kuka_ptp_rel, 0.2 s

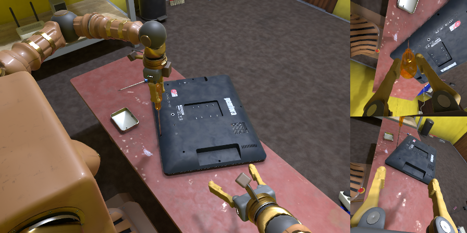R joints 130 42 8 115 58 -35 19, 434 -180 220, 26 84 -47, 96 -25 9, 100. L joints 86 42 100 108 88 98 -167, 444 177 250, 0 0 -100, 80 61 1, 31. Torso joints 70. Camera 111 -383 846, 39 55 -74, 81 -59 -1

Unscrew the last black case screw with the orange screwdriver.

L: PTP_REL {A1 -0.33, A2 0.01, A3 -0.34, A4 0.12, A5 -0.38, A6 -0.46, A7 0.08}
L: GRIP(21.9)
